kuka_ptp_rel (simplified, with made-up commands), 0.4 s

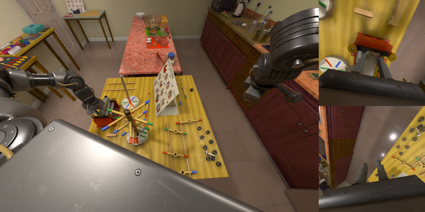R joints 128 16 -123 117 -75 0 117, 547 -222 420, 41 -29 -86, -81 32 -49, 26. L joints 88 82 -121 106 -58 -9 137, 334 560 133, 0 1 -100, -44 90 1, 36. Torso joints 937. Base. Head 22 54. Camera 118 28 764, 55 22 -81, 37 -93 0

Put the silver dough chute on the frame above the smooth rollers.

R: PTP_REL {A1 0.02, A2 0.09, A3 -0.01, A4 0.08, A5 0.01, A6 -0.04, A7 0.01}
L: PTP_REL {A1 -1.23, A2 -0.59, A3 -0.41, A4 -1.58, A5 1.67, A6 1.06, A7 -1.92}
L: GRIP(25.7)
